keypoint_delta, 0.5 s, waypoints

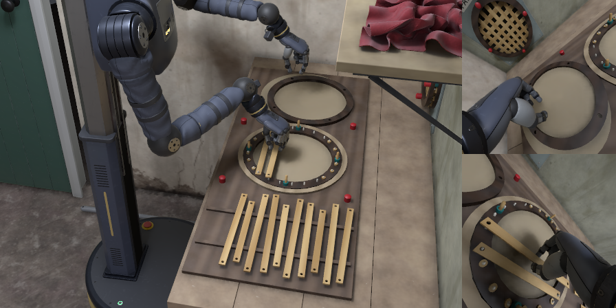R 133 1239 1547, -3 99 -14, 98 0 -21, 5, tips 16 33 124, 16 61 125, 7 45 63, -10 43 56, -21 40 52. L 217 1160 1876, 0 100 0, -98 0 21, 12, tips 15 -28 124, 15 -66 126, 6 -44 74, -10 -40 66, -21 -39 60. Base. Camera 1285, 0 63 77, 100 1 0

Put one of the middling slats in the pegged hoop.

R499511499505500499495500501t501511497i502489496m500500500r500500500l501500500 L500500499496500501505500499t500500500i500500500m500500500r500500499l501500499 B500500500
